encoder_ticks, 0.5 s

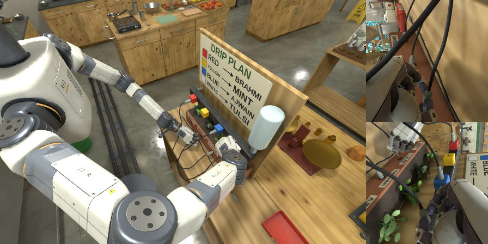R joints 93 55 -126 83 -13 28 35, 624 -271 243, 63 12 -77, -17 98 1, 2, tips 22 35 107, 18 59 108, 7 45 63, -10 43 55, -22 42 51. L joints 36 17 -81 74 -11 -24 1, 562 -40 46, 74 8 -67, -10 99 0, 3, tips 18 -33 107, 18 -57 109, 7 -45 63, -10 -43 56, -22 -42 51. Torso joints 924. Base. Camera 342 -554 885, 18 61 -77, 94 -34 -5
3103,2669,617,2988,1905,2370,2451,2,22,35,107,18,59,108,7,45,63,-10,43,55,-22,42,51,2462,2241,1131,2896,1926,1777,2057,3,18,-33,107,18,-57,109,7,-45,63,-10,-43,56,-22,-42,51,924,0,0,2048

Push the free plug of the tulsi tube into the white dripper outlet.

3098,2662,621,2976,1908,2373,2449,0,22,62,86,25,31,87,7,45,63,-10,44,55,-21,41,51,2477,2238,1121,2879,1949,1789,2054,0,20,-52,96,22,-40,97,7,-45,63,-10,-43,56,-22,-42,51,924,0,0,2048
